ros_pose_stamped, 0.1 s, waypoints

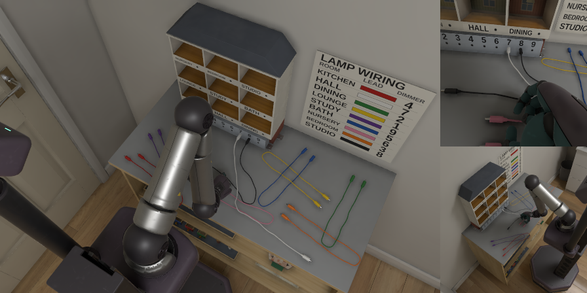R 410 40 28, 15 48 -87, 95 -30 0, 10, tips 17 29 106, 18 65 108, 6 43 74, -10 41 66, -22 39 60. Base. Camera -88 -370 1327, 43 30 -85, 51 -86 -5
pose: {position: {x: 0.4103, y: 0.0399, z: 0.0275}, orientation: {x: -0.778, y: -0.572, z: -0.208, w: 0.154}}
gripper: {position: 0.0097}
thumb: {thumb_x: 0.0173, thumb_y: 0.0292, thumb_z: 0.1064}
index: {index_x: 0.0177, index_y: 0.0647, index_z: 0.1076}
middle: {middle_x: 0.0058, middle_y: 0.0432, middle_z: 0.0736}
ring: {ring_x: -0.0099, ring_y: 0.0405, ring_z: 0.0657}
little: {little_x: -0.0217, little_y: 0.0386, little_z: 0.0599}
base: {forward: 0.0000, left: 0.0000, turn_left: 0.000}

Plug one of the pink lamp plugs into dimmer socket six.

pose: {position: {x: 0.4162, y: 0.0494, z: 0.0175}, orientation: {x: -0.710, y: -0.655, z: -0.188, w: 0.176}}
gripper: {position: 0.0101}
index: {index_x: 0.0174, index_y: 0.0648, index_z: 0.1076}
middle: {middle_x: 0.0057, middle_y: 0.0434, middle_z: 0.0739}
ring: {ring_x: -0.0100, ring_y: 0.0406, ring_z: 0.0655}
little: {little_x: -0.0215, little_y: 0.0392, little_z: 0.0597}
base: {forward: -0.0001, left: 0.0001, turn_left: 0.000}
